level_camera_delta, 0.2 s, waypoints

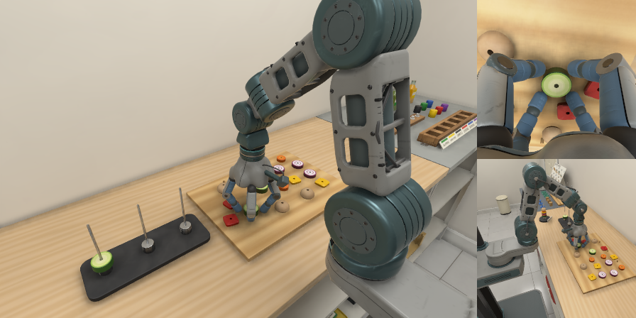R 30 484 551, 0 100 0, -100 0 4, 47, tips 0 -33 157, 33 0 157, 0 33 157, -33 0 157. Base. Camera 516, 0 52 86, 100 1 0

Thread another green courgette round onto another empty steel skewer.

R500498500500502500489t500506498i490500497m500490497r510500497 B500500500
